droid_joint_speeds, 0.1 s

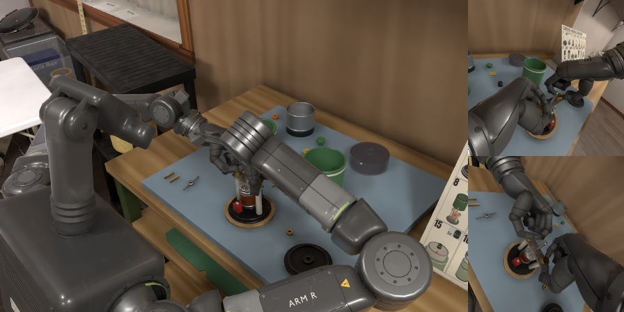R joints 112 33 -70 122 -102 90 -120, 438 -34 109, 0 0 -100, 88 48 0, 4, tips 17 34 106, 19 61 109, 6 45 70, -10 41 62, -22 41 56. L joints 101 56 -76 122 103 -38 59, 433 21 114, -34 -75 -58, -91 42 -1, 0, tips 20 -41 104, 19 -53 105, 7 -43 69, -10 -41 61, -22 -40 56. Torso joints 149. Base. Camera -84 -587 745, 52 62 -59, 74 -67 -6

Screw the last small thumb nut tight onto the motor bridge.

[0.00, 0.00, 0.00, 0.00, 0.00, 0.00, 0.00, 0.92, 0.001, -0.023, 0.000, -0.007, 0.029, -0.001, 0.000, 0.000, 0.000, 0.000, 0.000, 0.000, 0.000, 0.000, 0.000, 0.00, 0.00, 0.00, 0.00, 0.00, 0.00, 0.00, 1.00, 0.000, 0.000, 0.000, 0.000, 0.000, 0.000, 0.000, 0.000, 0.000, 0.000, 0.000, 0.000, 0.000, 0.000, 0.000, 0.000, 0.000, 0.000, 0.00]
